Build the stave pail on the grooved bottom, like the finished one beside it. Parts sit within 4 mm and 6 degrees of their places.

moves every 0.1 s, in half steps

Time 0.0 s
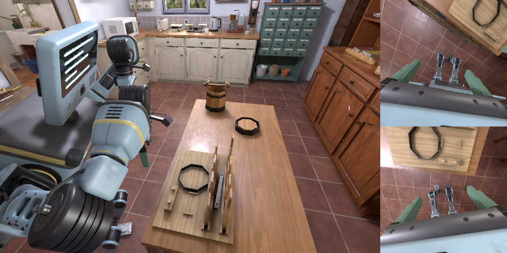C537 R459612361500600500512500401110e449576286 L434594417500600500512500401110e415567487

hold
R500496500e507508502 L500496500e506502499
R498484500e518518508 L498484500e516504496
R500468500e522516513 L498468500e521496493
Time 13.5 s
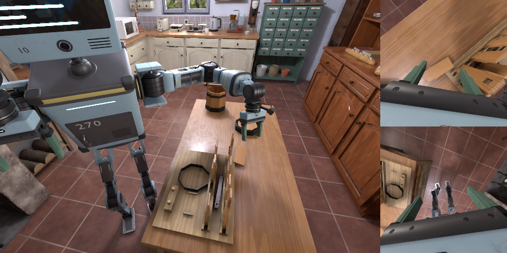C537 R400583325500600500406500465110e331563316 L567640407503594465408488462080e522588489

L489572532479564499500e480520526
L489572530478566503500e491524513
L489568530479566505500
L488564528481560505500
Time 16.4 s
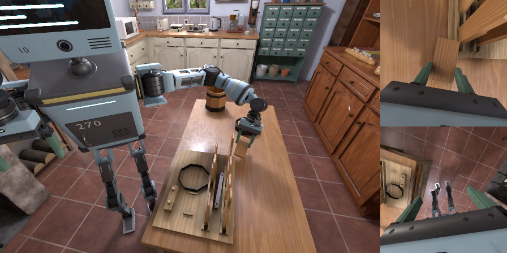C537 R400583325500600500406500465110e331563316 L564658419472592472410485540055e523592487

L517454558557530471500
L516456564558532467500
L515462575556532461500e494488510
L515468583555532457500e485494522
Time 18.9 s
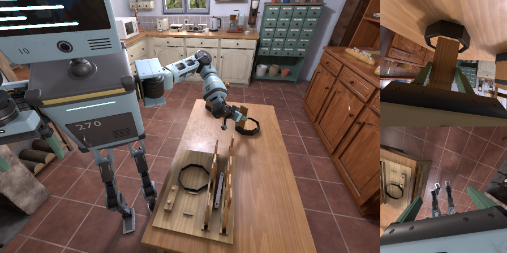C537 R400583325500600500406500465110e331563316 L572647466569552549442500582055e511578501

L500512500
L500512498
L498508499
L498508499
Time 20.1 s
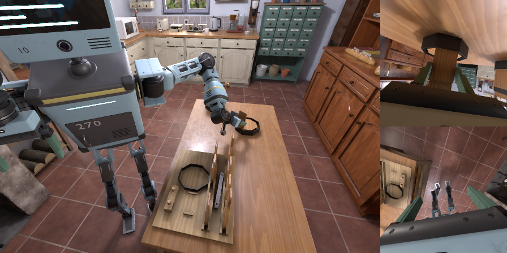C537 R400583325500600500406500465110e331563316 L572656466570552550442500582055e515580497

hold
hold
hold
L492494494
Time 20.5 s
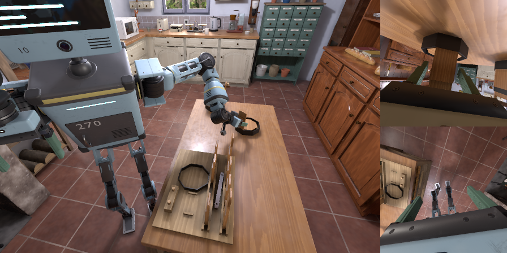C537 R400583325500600500406500465110e331563316 L572656466570552550442500582072e515580497

L477482483e495504505
L461468467497498503468e495508503
L448454449494494508500e500508500
L447444431489486515500e515514484
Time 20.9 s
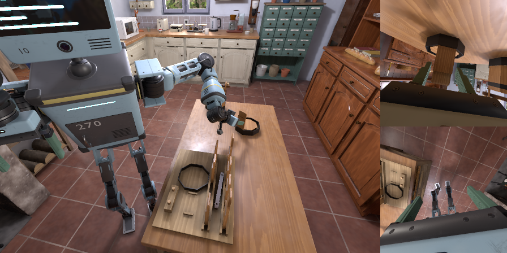C537 R400583325500600500406500465110e331563316 L564649459567555550441500580051e515581498

L456442414481476523500e531514467
L465444402472470530500e544502446
L469448392467466531500e549486434
L468462388465466532500e546488431
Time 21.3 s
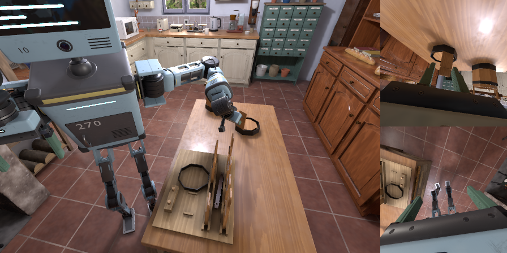C537 R400583325500600500406500465110e331563316 L555637438543576548425501566040e523581487

L466476383462466530500
L463486379459464527500
L462494375458464523500
L464500373457466519500
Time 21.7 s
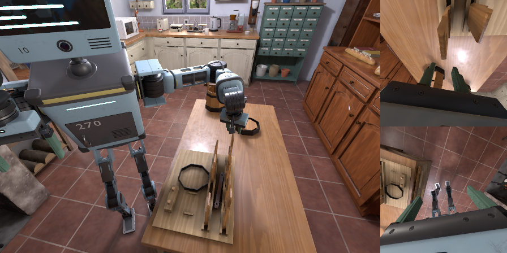C537 R400583325500600500406500465110e331563316 L547633411515594530410500544040e531582472

L466504372459470517500
L468506374462474512500
L472506381469478508500
L478506404481486505500
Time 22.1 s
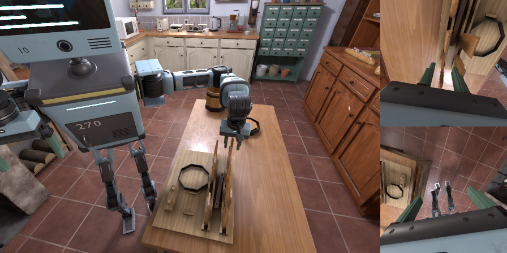C537 R400583325500600500406500465110e331563316 L539633384501600505403500524040e535584459

L486506437490494502500
L494504467
L499502488
hold
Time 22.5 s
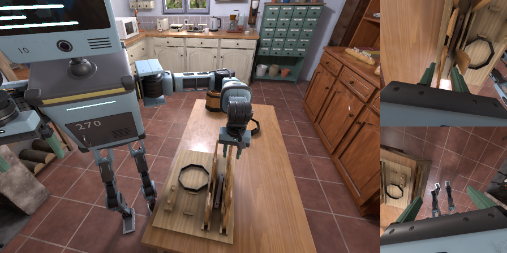C537 R400583325500600500406500465110e331563316 L537634374500600501402500521040e537585452

hold
hold
L500500500500498500500
L500512500
L500532500
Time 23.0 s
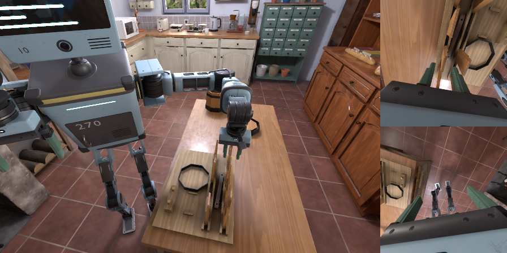C537 R400583325500600500406500465110e331563316 L537635374500600500402500520040e537585452

L502542500
L502540500
L500528500498500500460
L500514500
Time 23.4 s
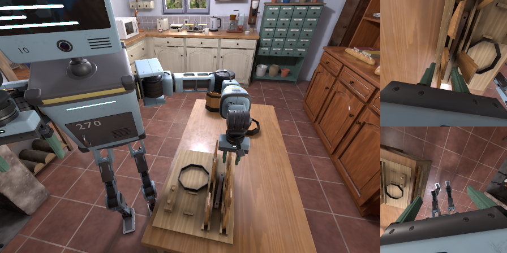C537 R400583325500600500406500465110e331563316 L537643374500600500402500520034e537586452

L500502500
hold
hold
hold
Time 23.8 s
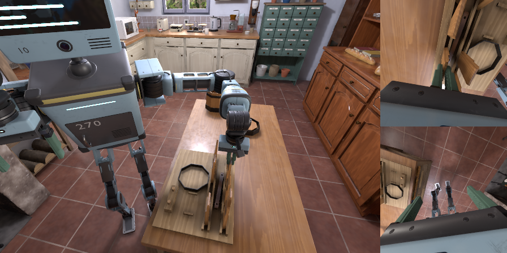C537 R400583325500600500406500465110e331563316 L537644374500600500402500520007e537586452

L500486500
L500464500
L510444506500492500500
L524434515500474500500
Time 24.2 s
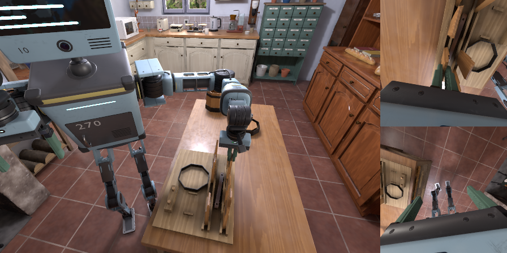C537 R400583325500600500406500465110e331563316 L538637375500600500402500518007e536585453

L543438524500454500500
L556450535502438500500
L565464545502428500500
L566472547500424498500
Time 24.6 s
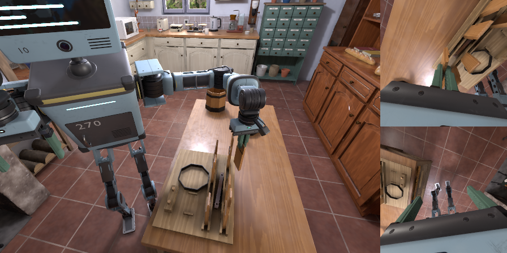C537 R400583325500600500406500465110e331563316 L548626381500600500402500481007e536583457

L563478552500424498500
L559482555500424500500
L556486558500424500500
L552486561500424498500
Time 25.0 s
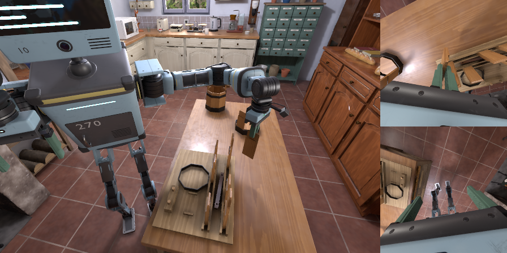C537 R400583325500600500406500465110e331563316 L563621394499600500434500425007e534582464

L546490569500424498500e489500538
L541494574500424500500e489504540
L536496578500426500500e484502543
L531498583500426500500e481498546
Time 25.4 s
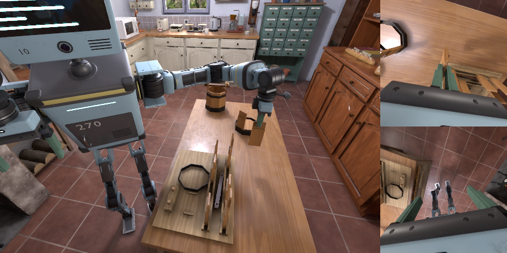C537 R400583325500600500406500465110e331563316 L573619410500600499486499401007e531582473

L526504588502426500500e477502549
L524506589502426500500
L522508587500426500500
L521512590500426500500
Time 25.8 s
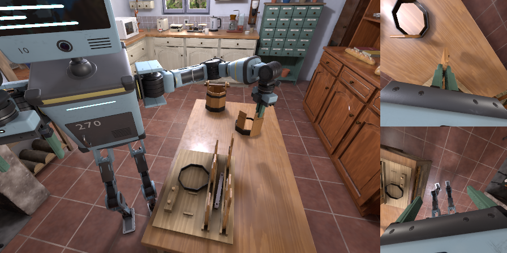C537 R400583325500600500406500465110e331563316 L579621430500600500542500409007e525582484

L521512590500426498500
L522514587501426498500e476506535
L523516583502426500500
L526518580500426500500
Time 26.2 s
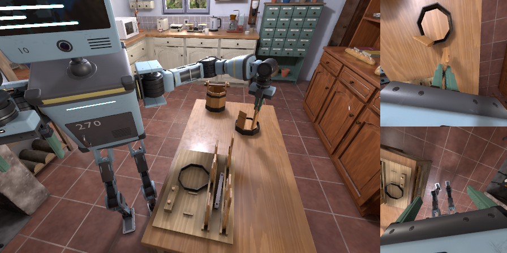C537 R400583325500600500406500465110e331563316 L584624449500600500585500447007e520583491

L528520580500424500500
L528520580500424500500
L529520575501426498500e497508505
L531522575501426498500
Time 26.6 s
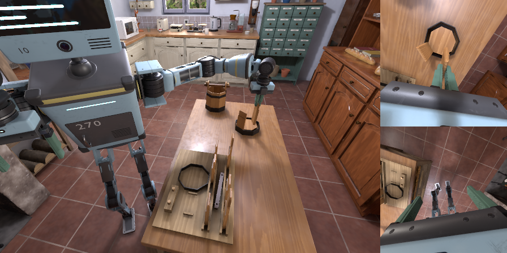C537 R400583325500600500406500465110e331563316 L590629467500600500600500502007e518583494

L533522572500428500500
L532522568500432500500
L526518555502446500500
L518510537502468500500
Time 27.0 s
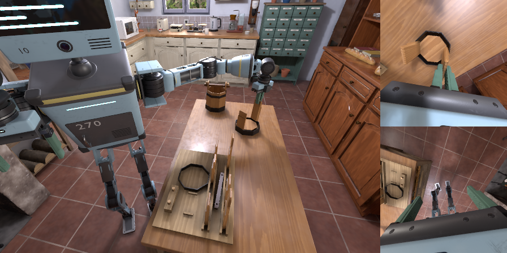C537 R400583325500600500406500465110e331563316 L597633481499600500586501550007e520584491

L509504520501484498500
L504502509
L501502504500498500500
hold
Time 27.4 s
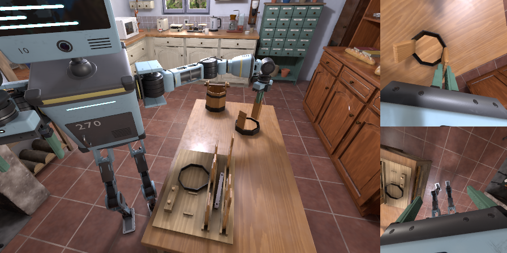C537 R400583325500600500406500465110e331563316 L598634484500600500582500557007e521584490

hold
L500498500500500500500
hold
hold
hold
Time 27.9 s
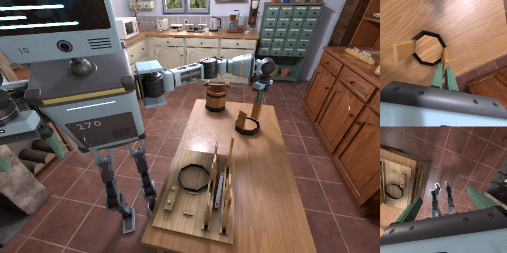C537 R400583325500600500406500465110e331563316 L598634484500600500582500557007e521584490

L499504496
L499510494498500500500
L497512497
L498512499
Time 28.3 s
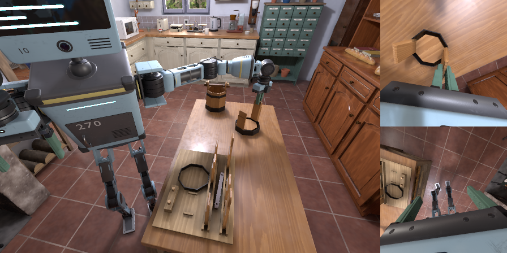C537 R400583325500600500406500465110e331563316 L598636483500600499582501557007e521584491

L500512498
L500512500
L502508501
L502508501
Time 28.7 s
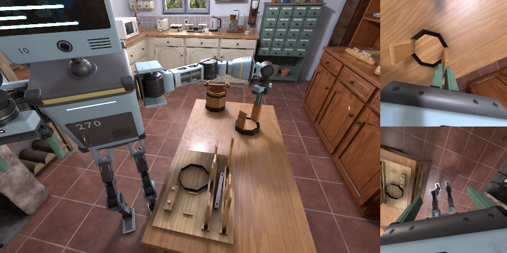C537 R400583325500600500406500465110e331563316 L598638484500600499582501557007e521585490

L502514501
L500522500
L498526500
L498526500
